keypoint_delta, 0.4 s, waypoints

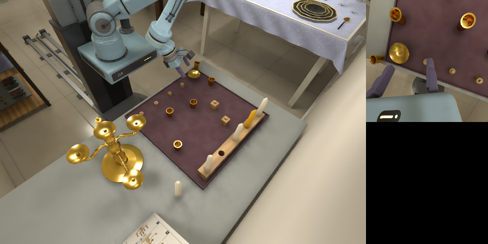R 12 589 673, 50 86 -13, -26 0 -97, 72. Camera 684, 2 82 58, 100 -2 0

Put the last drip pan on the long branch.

R526529536496499514513500510
